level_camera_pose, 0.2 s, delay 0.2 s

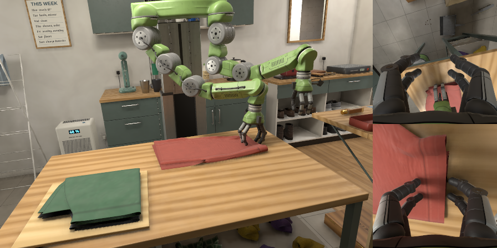R 280 470 1112, -10 99 -3, 96 10 27, 55, tips 18 -35 146, 18 35 147, -18 35 146, -18 -35 147. L 520 339 1144, 0 100 0, -5 0 -100, 60, tips 18 38 147, 18 -38 147, -18 -38 147, -18 38 147. Base. Camera 488, -2 31 95, 100 7 0
R570617528490599497596510527055t500500500i500500500m500500500r500500500 L630585536500600500495500400060t500500500i500500500m500500500r500500500 B500500500

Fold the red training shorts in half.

R569618528489599498596511527040t500509500i500493500m500492500r500508500 Lt500499500
